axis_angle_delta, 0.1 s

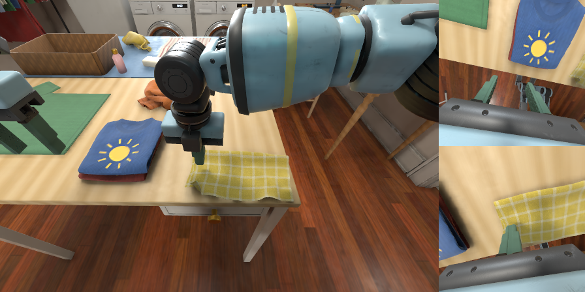R 485 51 845, 0 -1 -100, -5 -100 1, 0. L 429 318 948, 0 0 -100, 0 -100 0, 60. Base. Camera 232 1 1173, 67 1 -75, 2 -100 0

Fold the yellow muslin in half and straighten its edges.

right position: -0.2 -2.0 0.4
left position: 0.0 0.0 0.0
base: 0.0 0.0 0.0
